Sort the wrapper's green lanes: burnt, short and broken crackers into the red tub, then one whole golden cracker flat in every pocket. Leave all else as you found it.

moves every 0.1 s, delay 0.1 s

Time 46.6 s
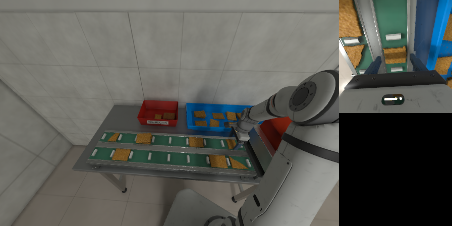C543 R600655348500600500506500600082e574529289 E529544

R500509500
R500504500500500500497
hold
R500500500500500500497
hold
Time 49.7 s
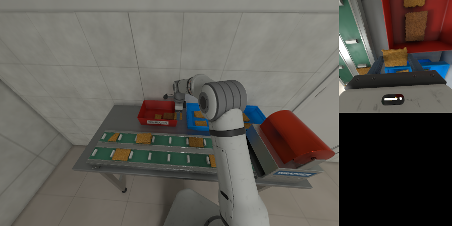C543 R513640395500600500506500600069e534545312 E529544

R449496527
R451497526
R454498526
R460500523
R468503518
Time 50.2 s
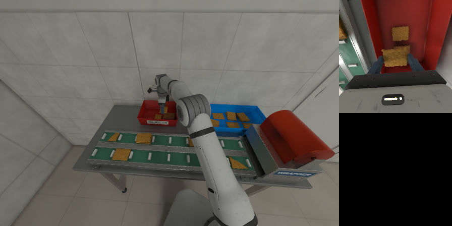C543 R485638410500600499506501600069e518571325 E529544

R480505512
R489507507
hold
R498501501
R500499500
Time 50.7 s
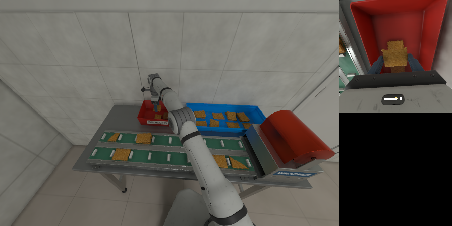C543 R477640414500600500506500600069e514584329 E529544

hold
hold
hold
R500508500
R500517499
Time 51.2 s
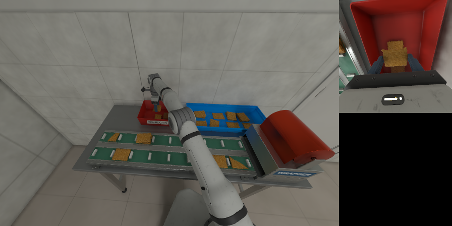C543 R477640414500600500506500600069e514583329 E529544

R500527498
R500531498
R500532499
R500528500
R500523500
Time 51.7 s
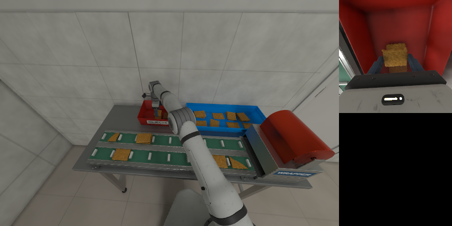C543 R477654414500600500506500600069e514584329 E529544

R500518499
R500512499
R500508500500500500513
R500504500
hold
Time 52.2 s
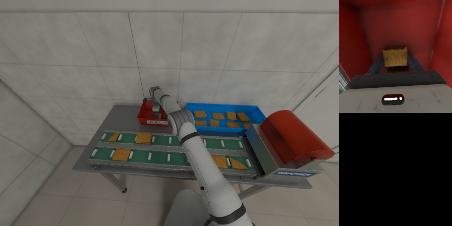C543 R477663414500600500506500600072e513587330 E529544

hold
hold
hold
R500492500
R500482500
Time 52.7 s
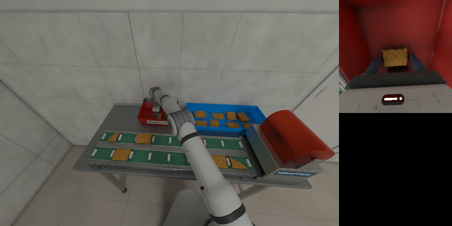C543 R477662413500600499506501600082e513587330 E529544

R502468499
R505457496
R512452489
R520455482
R530466474
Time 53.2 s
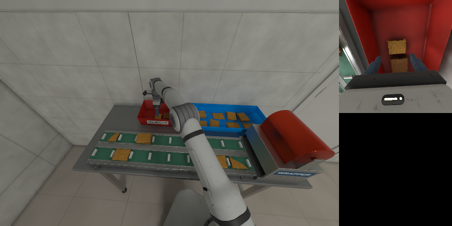C543 R482641409500600500506500600082e517570325 E529544

R538479468
R542491465
R543499463
R543505463
R543506463
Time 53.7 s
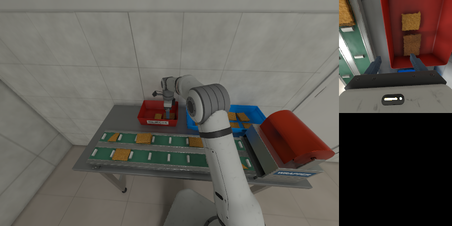C543 R503637392499600500506500600082e530544309 E529544

R543505464
R543505464
R543505463
R543506463
R542505464
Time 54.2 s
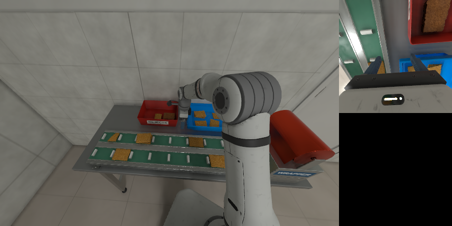C543 R524640374499600500506500600082e539533299 E529544

R542505464
R543505464
R543506464
R543506464
R542506463
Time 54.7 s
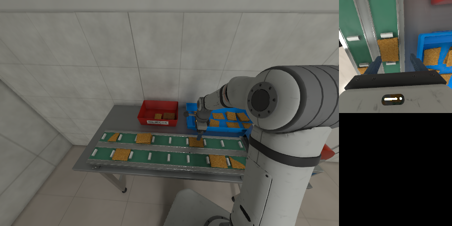C543 R549643353500600500506500600082e551523284 E529544

R542505463
R542505464
R543505464
R543506464
R541506465
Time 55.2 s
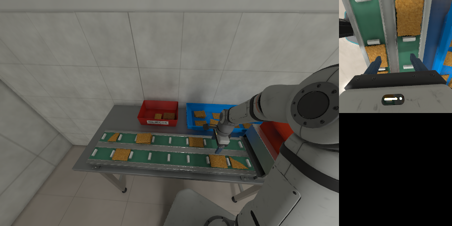C543 R572647334500600500506500600082e559519273 E529544

R539505468
R533504473
R527503478
R519502484
R512502490500500500500
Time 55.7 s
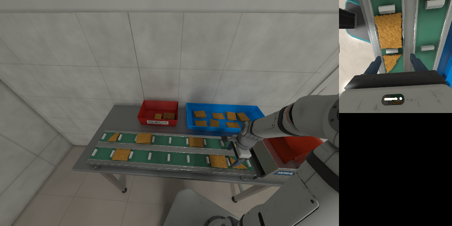C543 R588649321500600500506500600082e563518268 E529544

R506501495
hold
hold
hold
hold
R499505500
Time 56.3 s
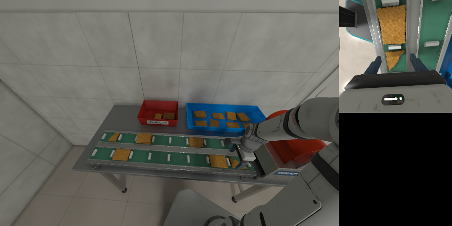C543 R590649319500600500506500600082e565518267 E529544

R498510500
R498515499
R498516499500500500497
R498514499
R499509500
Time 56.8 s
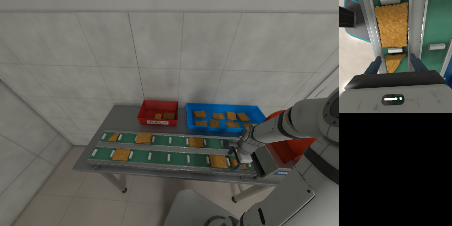C543 R589655319500600500506500600079e567520272 E529544

R500505500500500500497
hold
R500500500500500500497
hold
R500499500500500500497
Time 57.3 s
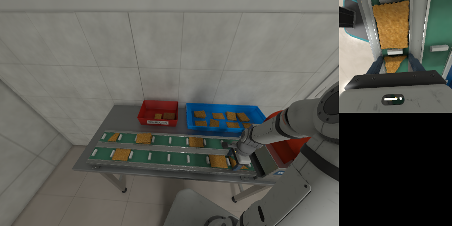C543 R589657319500600500506500600073e568521274 E529544

hold
R500500500500500500497
hold
R500500500500500500497
hold
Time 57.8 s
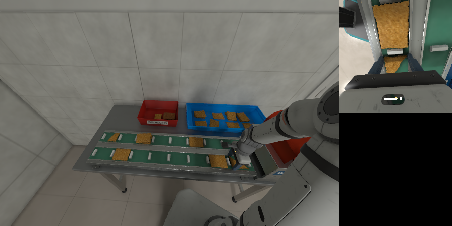C543 R589657319500600500506500600066e568521274 E529544

R500499500
R500492500
R499485501
R489480511
R478478523
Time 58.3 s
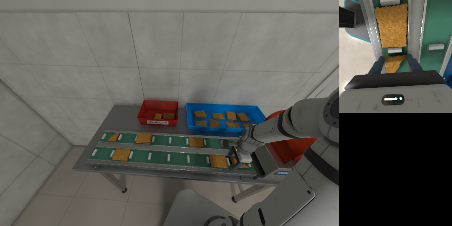C543 R587652321500600500506500600066e565519271 E529544

R469482533
R464488537
R462492539
R461494540500500500500
R460495541
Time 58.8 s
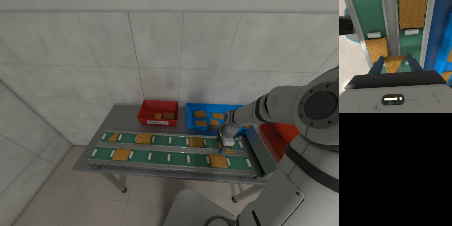C543 R569645340500600500506500600066e558520276 E529544

R460496541
R461496541
R461496541
R461496541
R461496541
